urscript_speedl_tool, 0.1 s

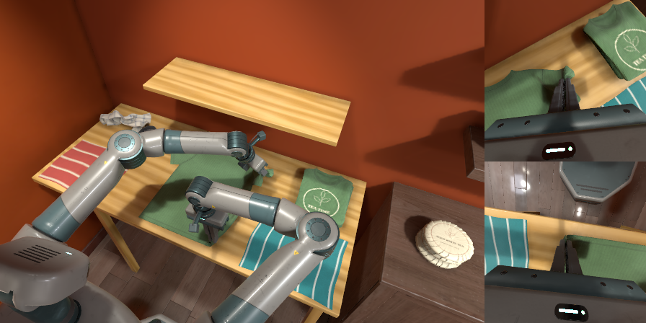R -85 944 500, 9 100 -4, -91 10 41, 4. L 97 905 772, 41 87 29, 66 -7 -75, 4. Base. Camera 983, 1 74 67, 100 -2 0

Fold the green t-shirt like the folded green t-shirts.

speedl(in_tool([0.008, 0.036, -0.022, 0.32, 0.03, -0.08]), a=5) # right
rq_move(255) # right
speedl(in_tool([-0.003, -0.097, -0.073, -0.02, 0.02, -0.50]), a=5) # left
rq_move(245) # left
set_base([0.000, 0.000, 0.00])
